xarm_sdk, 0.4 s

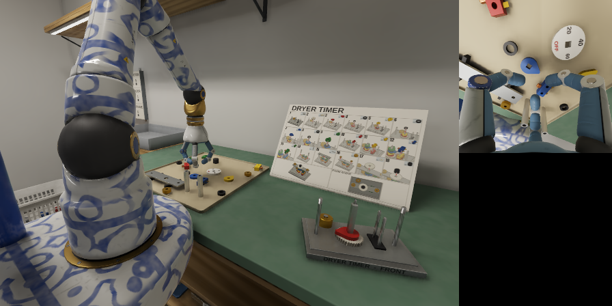R 433 147 58, -1 0 -100, 12 -99 0, 36, tips 0 -26 133, 22 13 132, -23 13 132. Base. Camera -95 -360 320, 79 54 -29, 57 -82 0
arm.set_servo_cartesian([433.4, 147.1, 57.5, -179.8, 0.4, 7.0])
arm.set_gripper_position(216)
arm.move_thumb(0.0, -26.3, 132.9)
arm.move_index(22.2, 13.0, 132.2)
arm.move_middle(-22.9, 12.6, 132.3)
base.move(0.0, 0.0, 0.0)

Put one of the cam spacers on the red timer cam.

arm.set_servo_cartesian([444.4, 214.4, 38.8, -179.6, 0.0, 0.9])
arm.set_gripper_position(215)
arm.move_thumb(0.0, -25.5, 132.5)
arm.move_index(22.2, 13.1, 132.3)
arm.move_middle(-22.4, 12.7, 132.4)
base.move(0.2, 0.0, 0.0)
